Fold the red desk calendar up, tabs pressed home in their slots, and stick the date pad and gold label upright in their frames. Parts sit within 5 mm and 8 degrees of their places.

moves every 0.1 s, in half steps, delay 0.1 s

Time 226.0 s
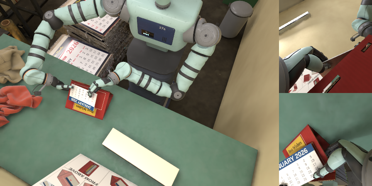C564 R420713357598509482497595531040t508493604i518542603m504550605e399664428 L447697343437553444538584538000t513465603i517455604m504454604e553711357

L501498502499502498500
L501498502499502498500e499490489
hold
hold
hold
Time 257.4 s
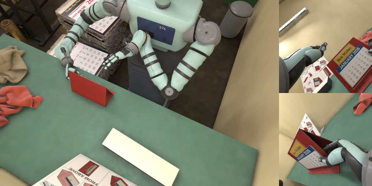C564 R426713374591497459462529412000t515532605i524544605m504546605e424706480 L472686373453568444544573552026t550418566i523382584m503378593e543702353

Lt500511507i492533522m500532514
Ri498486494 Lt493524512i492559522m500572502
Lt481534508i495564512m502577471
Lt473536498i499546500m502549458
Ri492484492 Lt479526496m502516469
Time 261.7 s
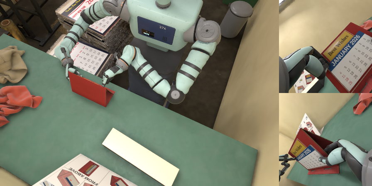C564 R426713374591497459462529412001t516532604i521545606m504546605e424706480 L462698357459577451549564560000t518463567i514458605m505463562e547692343

Li500504499
L499512498i500504499
Li500505498
hold
Li501506498
hold
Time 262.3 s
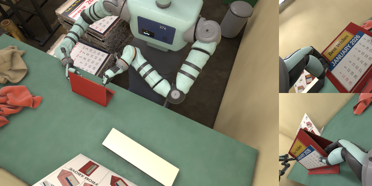C564 R426713374591497459462529412001t515532604i521545606m504546605e424706480 L461699357459577451548564559000t518463567i514458605m505463562e547692343

Li501506498
hold
hold
L499512496
L499514496e499494496
L499516496i501507497
hold
L500518494
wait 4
Li501508497
L499514496
L499512496i502508496
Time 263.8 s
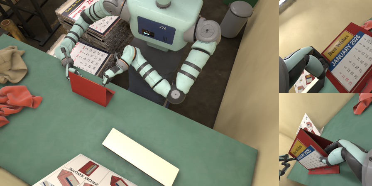C564 R426713374591497459462529412001t515532604i521545606m504546605e424706480 L462699357458576451548565559000t518463567i514458605m505463562e547692343

hold
L499512496i501507496
Li501506497
Li501506497
Li501505497
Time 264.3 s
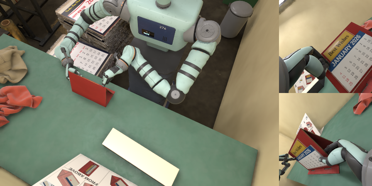C564 R426713374591497459462529412001t515532604i521545605m504546605e424706480 L461698356459577451548564559000t518463567i515459605m505463562e546692343

Rt498517493i496487494m500496498 Li501505497
Rt499506498i498496498m500499499 Li501504498
Rt500499500i500501500m500501500 Li501504498
Rt500499500i500502500 Li500503498
Rt500499500i500502500m500502500 Li500503498
Rt500498500i500502500m500503500 Li500503498
Rt499495500i500507500m500506500 Li500502498
Rt498490500i499512500m500511500
Ri498510500m500509500 Li500502499
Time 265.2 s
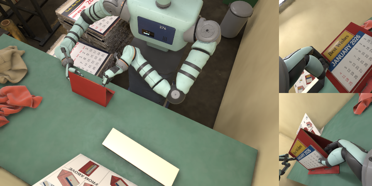C564 R426713374591497459462529412012t515527605i521551606m504552605e424706480 L461698356459577451549564559000t518463567i514459605m505463562e547692343

hold
Rt499498500i498502500 Li500501499
Ri498500500m499500500 Li500501499
Li500501499
Li500501499
Li500501499
Li500500499
Li500500499
Li500500499
Li500500499
R501498498 Li500500499
R497500495e506508494 Li500500499
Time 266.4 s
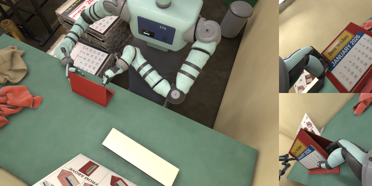C564 R426713374591497459462529412027t513520605i518559606m503559605e424706480 L462699357459577451549564559000t518463567i514458605m505463562e547692343

Li500499499
Li500499499
Li500499499
hold
R500498500 L499510496
R491494508500502506500e504502507 L499506496i499499499
R478490516499506510500e511504512 L501502498
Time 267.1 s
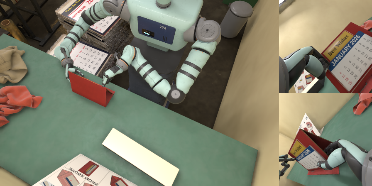C564 R426714374591497459462529412027t513520605i518559606m503559605e424707479 L462699357459577451549564559000t518463567i514458605m505463562e547691343

R466486521500508515500e521514506 L502500499i499498500
R459482525498508520500e536534492 L502496501i499498500
R462474528498512527500e529524500 L503490503i499498500
R471464527499514531500e511498520 L506486506i499497500
R484456526498516533500 L511480518i500499500
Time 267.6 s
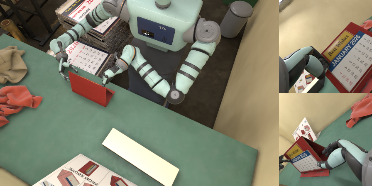C564 R416710380587512452450520416026t513520605i518559606m503559605e430712481 L461698357460577451549563560000t518463567i514459605m505463562e546692343

R491454524498516533500 L518476530i500500501
R495454524498516535500 L526470537498502501500
R495454524498516535500 L530464538494506505500e497510511
R497452522496514532500 L536458534491510508500i500501500e503500497
R500452521496514532500 L539456529489512509500i500501500e509496490
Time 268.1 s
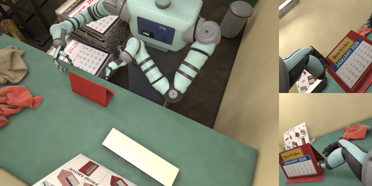C564 R411699386570538439434500425026t513520605i518559606m503559605e432706491 L466691364457576451550565558000t518463567i515460604m505463562e545696347

R502454521498516533500 L535462523491512508500e509494490
R504454522498516533500 L528470519494508506500e507492492
R502458520497514530500 L517484512494504505500e504496495
R503464518498512527500 Li500499500
R503480511500506515500 L502498501500500500500
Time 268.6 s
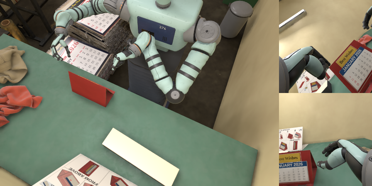C564 R410688391545555430427477435026t513520605i518559606m503559605e434701498 L474682370448569450550572548000t518463567i515460604m505463562e547695345

R503492503
Li500499501
L502496501i500499500
R502496501 Li500499500
hold
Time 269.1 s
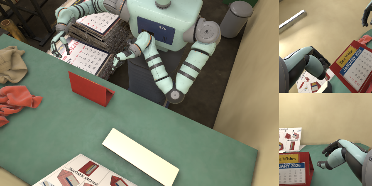C564 R410686393540558429427473437026t513520605i518559606m503559605e435701499 L474682370448569450550572548000t518463567i515461604m505463562e547695345

Lt500500502i499496502m500500501
Lt499502515i499485504m500499509
Lt497516532i500472504m499489528
Lt496535533i501459499m498463539
Lt496544520i503469497m499452531
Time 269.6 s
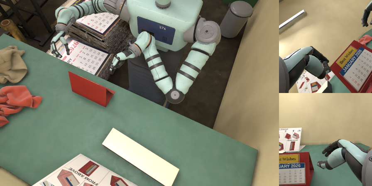C564 R410686393540558429427473437026t513520605i518559606m503559605e434701499 L474682370448569450550572548008t516470591i514439608m504459583e547695345

Lt498530507i503482497m500459514
Lt499517499i503488497m500482502
Lt500507498m500491499
hold
Lm500497500
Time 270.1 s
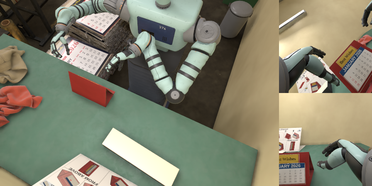C564 R410686393540558429427473437026t513520605i518559606m503559605e434701499 L474682370448569450550572548081t513509604i518412604m503412605e547695345

hold
hold
hold
hold
hold
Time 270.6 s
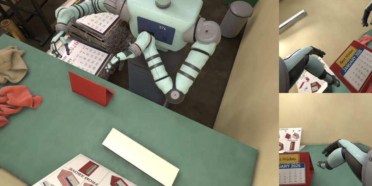C564 R410686393540558429427473437026t513520605i518559606m503559605e434701499 L474682370448569450550572548081t513511603i518411604m503410605e547695345

hold
hold
hold
hold
hold
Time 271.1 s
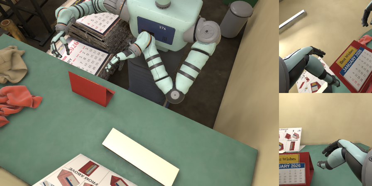C564 R410686393540558429427473437026t513520605i518559606m503559605e434701499 L474682370448569450550572548081t513511603i518411604m503410605e547695345

done
